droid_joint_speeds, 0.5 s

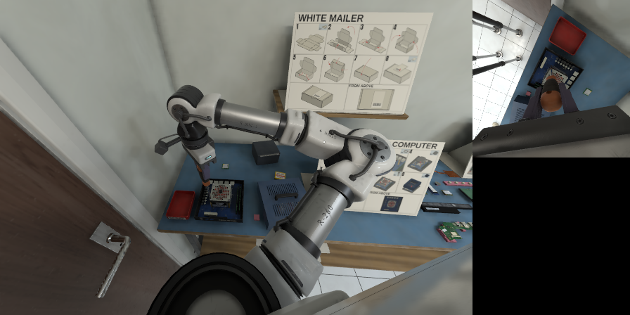R joints 69 103 -69 128 -67 98 -49, 585 -14 239, 0 -1 -100, 93 38 0, 31. Torso joints 678. Base. Head -16 45. Camera 248 -23 622, 68 -20 -71, -28 -96 0

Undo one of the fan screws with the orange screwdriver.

[0.01, -0.02, 0.02, 0.01, 0.00, 0.02, -2.16, 0.80, -0.002, 0.000, 0.000, 0.000, 0.00, 0.00]
